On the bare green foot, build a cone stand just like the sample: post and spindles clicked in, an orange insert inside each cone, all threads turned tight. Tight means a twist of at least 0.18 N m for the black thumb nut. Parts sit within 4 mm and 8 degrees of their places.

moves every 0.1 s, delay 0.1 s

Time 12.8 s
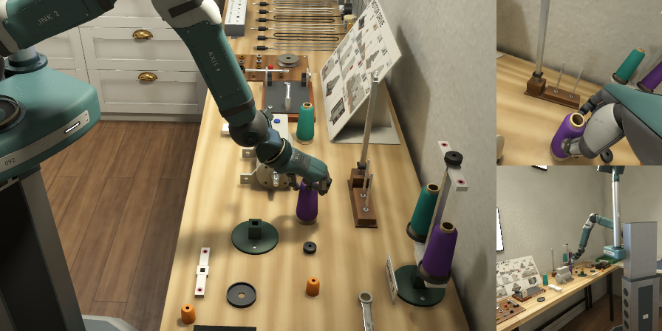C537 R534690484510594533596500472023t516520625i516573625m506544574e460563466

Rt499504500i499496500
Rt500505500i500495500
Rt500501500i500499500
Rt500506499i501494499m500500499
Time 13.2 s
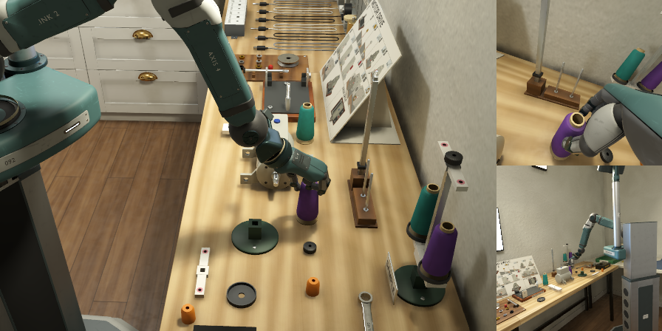C537 R534690484510594533596500472021t515522625i515572626m506544574e460563466

Rt501513497i502488497m500500497
Rt501510498i501490498
Rt501508498m500500497
R500497500m500500497
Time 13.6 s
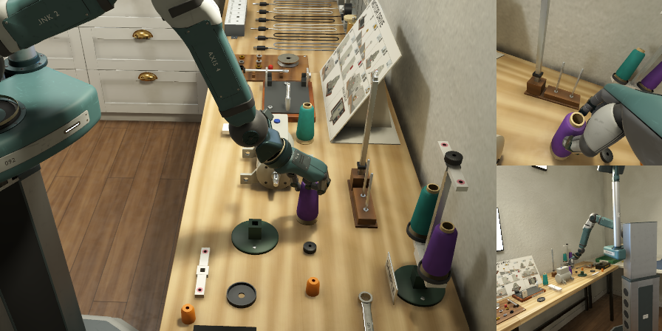C537 R534690484510594533596500472019t515523624i515570625m506544571e460563466

R500493500i501492498m500500497
R500490500m500500497
R500490500
R500493500t501510498i501491498m500500497
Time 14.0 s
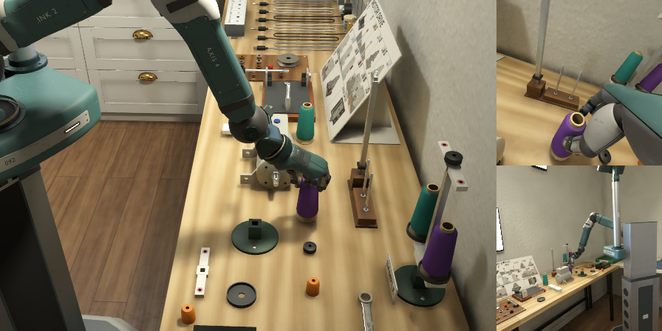C537 R534686484510594533596500472019t515523624i516570625m506544567e459561466

Rt501511498i501489498m500500497
Rt501513498i501488498m500500497
Rt501515497i501486497m500501497
R500499501t502517496i502483496
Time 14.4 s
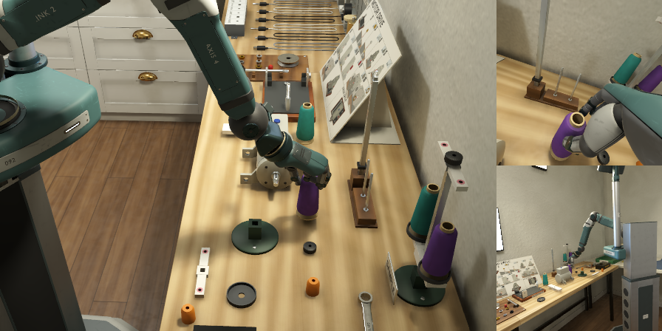C537 R534686484510594533596500472019t515523624i515570625m506544564e459560466

R504496510500498500500i502482495
R509494521500496500500t502517496
R514495531500495500500
R517499535500494500500
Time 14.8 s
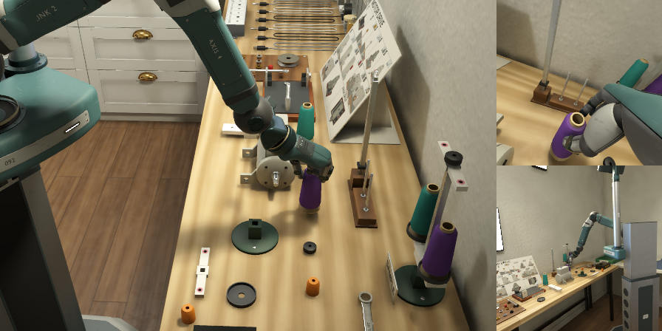C537 R537684492508594533597500476019t515523624i515570625m506545563e459561470

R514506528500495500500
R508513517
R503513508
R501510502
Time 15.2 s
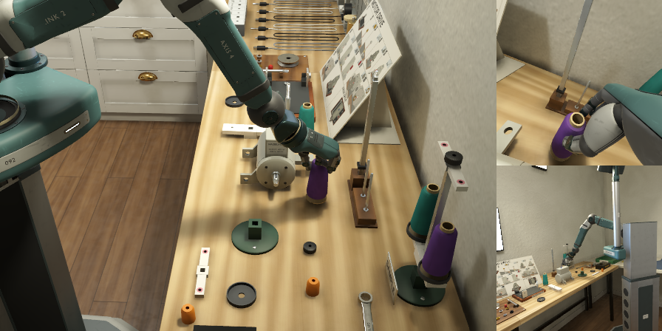C537 R541688501506594534598501481019t515523624i515570625m506545563e461567474

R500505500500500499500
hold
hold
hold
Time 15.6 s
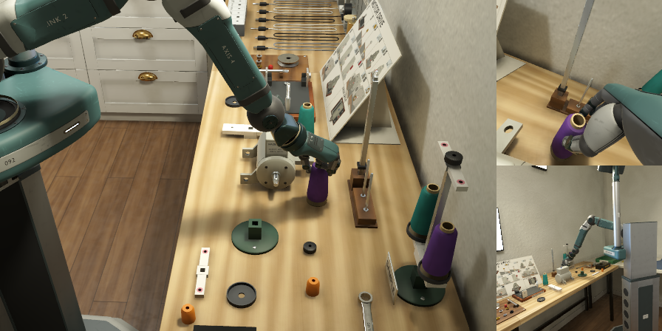C537 R542689501507594534598500481019t516523624i515569625m506545563e461568474

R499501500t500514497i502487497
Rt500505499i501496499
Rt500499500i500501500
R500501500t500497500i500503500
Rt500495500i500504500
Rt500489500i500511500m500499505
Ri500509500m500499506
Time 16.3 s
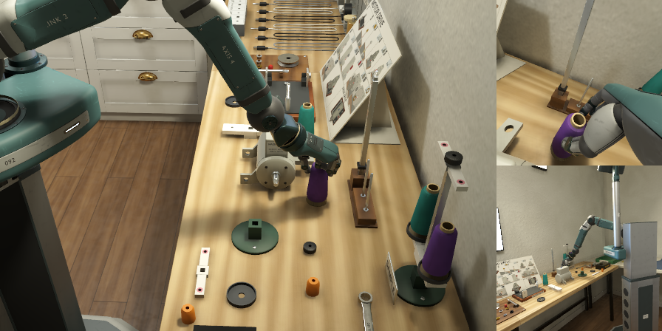C537 R541690501507594534598500481025t516519624i515574625m506545563e461568474

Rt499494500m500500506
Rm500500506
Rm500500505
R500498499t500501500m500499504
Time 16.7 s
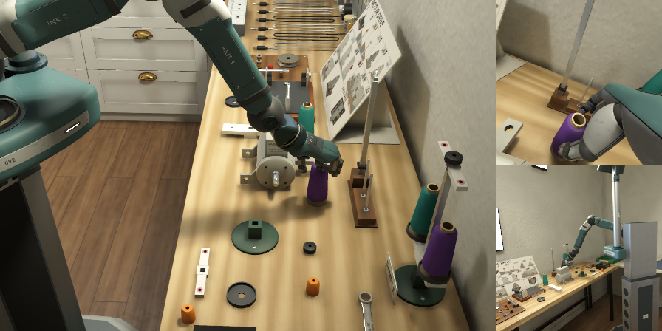C537 R541690501507594534598500481036t515511625i515581625m506544571e461568474

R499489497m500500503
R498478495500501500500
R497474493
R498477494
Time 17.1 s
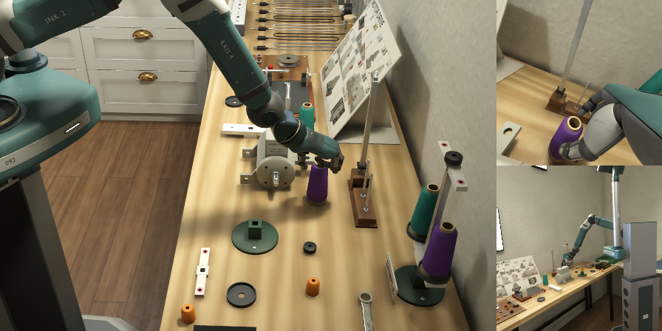C537 R541684499507594534598500480035t515512625i515582625m506544575e459562473

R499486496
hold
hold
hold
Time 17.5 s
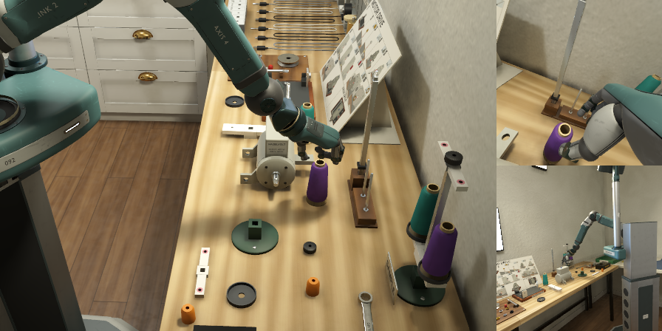C537 R541679498507594533598500480035t515512625i515582625m506544575e457559472

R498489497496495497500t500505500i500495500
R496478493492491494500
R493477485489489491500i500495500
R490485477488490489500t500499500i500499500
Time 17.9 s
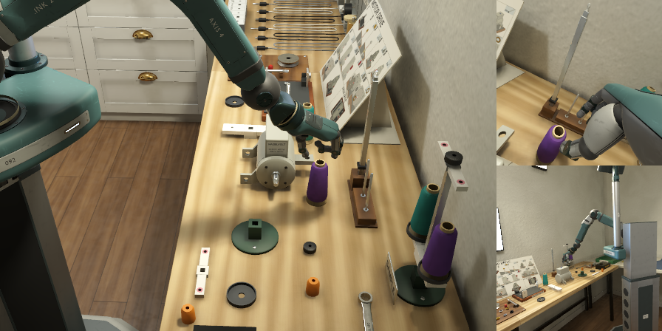C537 R539672494512596525599490491029t515517625i515577625m506544575e454554470

R489493473487491489500t500504500i501495500m500500499
R488500471487491489500t500503500i500498500
R488506471486492490500t501506499i501494499
R489511471485492491500t500501500i500499500
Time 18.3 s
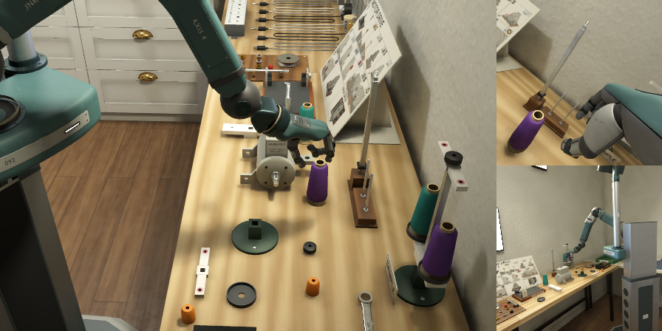C537 R535671482526596509596474507024t515520624i515574625m506544574e453551466

R491517473484492495500i500501500m500500501
R493521474483492498500
R495524477483491501500
R497527480484491504500
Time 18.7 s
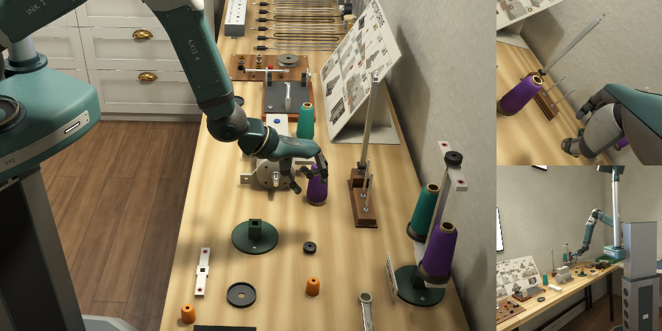C537 R532680470531595489593473526025t515519625i515574625m506544575e457556462

R499528483484490505500
R500528486485490506500
R501528489486489507500
R502529491486489507500
